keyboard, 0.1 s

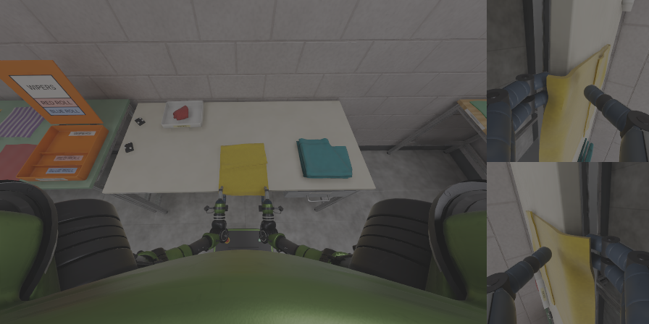R 127 922 290, 0 43 90, 0 90 -43, 36, tips 0 -27 146, 12 26 147, -12 26 146. L -123 920 291, 0 42 91, 0 -91 42, 36, tips 0 27 145, 12 -26 147, -12 -26 147. Base. Head 0 62. Camera 1725, 0 88 47, 100 0 0

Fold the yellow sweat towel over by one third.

R> r2 s1 L> r2 s1
